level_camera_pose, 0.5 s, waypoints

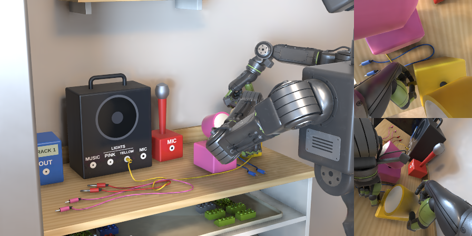R 233 460 1906, 9 100 0, -99 9 -14, 31, tips 11 16 107, 16 79 107, 6 44 68, -10 41 61, -22 40 56. L 273 586 1830, 46 57 68, 46 -81 37, 0, tips 14 -39 106, 18 -58 109, 7 -45 63, -10 -43 56, -22 -42 51. Base. Camera 627, 0 25 97, 100 0 0
R558615727509600500401509486031t500500500i500500500m500500500r500500500l500500500 L568646708546557568546419537000t500500500i500500500m500500500r500500500l500500500 B500500500

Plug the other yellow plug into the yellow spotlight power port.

R558617726510600500401510486028t502501500i500498500 L569647708546557568546419536000t507481486i505522483m500500502r500501501l501501501
